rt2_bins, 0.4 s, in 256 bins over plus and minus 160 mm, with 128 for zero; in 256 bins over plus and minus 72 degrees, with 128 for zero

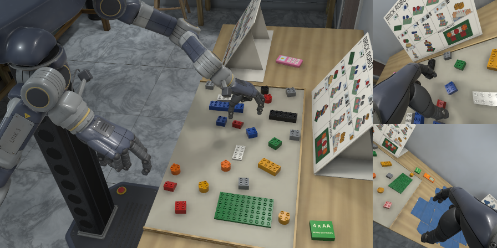R 334 -372 343, 0 0 -100, 100 -1 0, 83, tips 15 -3 124, 24 93 126, 6 97 125, -10 40 66, -21 39 60. L 533 112 105, 0 0 -100, -90 -44 0, 83, tips 15 3 124, 24 -93 126, 6 -97 125, -10 -40 66, -21 -39 60. Base. Camera 667 -897 976, -24 71 -67, 97 24 -9

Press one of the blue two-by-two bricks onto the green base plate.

0 130 174 65 127 128 125 125 128 140 128 128 118 128 128 116 128 128 128 128 128 128 128 145 126 92 128 128 128 125 128 116 128 128 138 128 128 140 128 128 128 128 128 128 128 128 128 128
